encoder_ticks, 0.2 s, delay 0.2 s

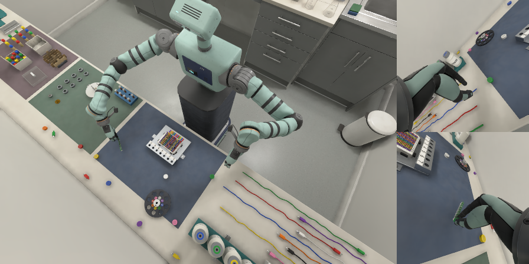R joints 68 50 -50 70 109 -70 -9, 628 -198 67, 0 0 -100, 60 80 0, 0, tips 13 34 105, 14 46 106, 6 38 56. L joints 4 78 26 129 103 -104 70, 403 398 191, 0 0 -100, -100 -9 0, 7, tips 13 -25 104, 13 -53 106, 6 -37 62. Torso joints 238. Base. Camera 629 411 1012, -30 -24 -92, -59 81 -2
2819,2614,1477,2839,3292,1255,1947,0,13,34,105,14,46,106,6,38,56,2092,2932,2345,3512,3215,867,2849,7,13,-25,104,13,-53,106,6,-37,62,238,0,0,2048

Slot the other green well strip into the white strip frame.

2830,2654,1449,2931,3247,1298,2063,0,14,41,103,15,39,103,6,37,56,2090,2929,2344,3513,3213,867,2848,7,13,-25,104,12,-53,105,6,-37,63,239,0,0,2048
